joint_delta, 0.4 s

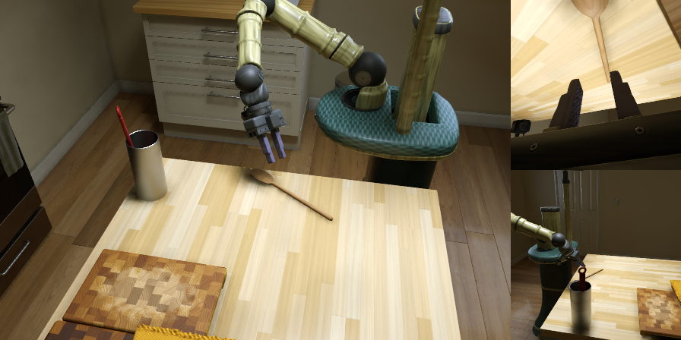R joints 13 61 79 121 142 -39 -69, 289 347 108, -42 42 -81, -53 -83 -16, 34. Torso joints 686. Camera 139 1347 874, 16 -76 -63, -98 -20 -1

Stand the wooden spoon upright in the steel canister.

R463559410508429562510500
